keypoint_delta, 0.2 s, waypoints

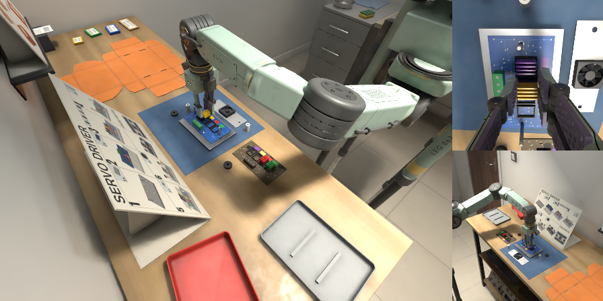R -65 495 563, 0 100 0, 76 0 65, 23. Base. Camera 564, 1 78 62, 100 -1 0

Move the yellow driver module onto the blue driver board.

R500504500504500504496500496
